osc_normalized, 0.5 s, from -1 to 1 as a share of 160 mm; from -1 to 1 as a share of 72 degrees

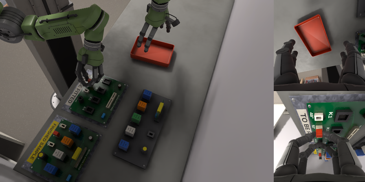R 342 -130 54, 14 -44 -89, 95 31 0, 10, tips 18 -13 145, 18 13 146, -18 4 145, -18 -4 145. L 421 180 128, 0 0 -100, 0 -100 0, 126, tips 18 74 147, 18 -74 147, -18 -74 147, -18 74 147. Base. Camera 760 -361 766, -30 40 -87, 75 66 4

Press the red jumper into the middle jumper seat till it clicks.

[-0.003, -0.007, -0.043, 0.000, 0.000, 0.000, 1.00, 0.000, 0.000, 0.000, 0.000, 0.000, 0.000, 0.000, 0.000, 0.000, 0.000, 0.000, 0.000, 0.000, 0.000, 0.000, 0.000, 0.000, 0.000, -1.00, 0.000, 0.000, 0.000, 0.000, 0.000, 0.000, 0.000, 0.000, 0.000, 0.000, 0.000, 0.000, 0.000, 0.000, 0.000]
